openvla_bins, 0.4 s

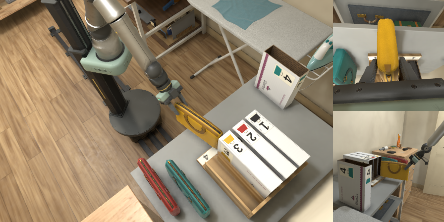R 65 -12 1152, 55 71 45, 67 -69 28, 47. Base. Camera 1142, -13 -49 -86

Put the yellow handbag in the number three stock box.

133 137 123 128 128 128 86 128 128 128
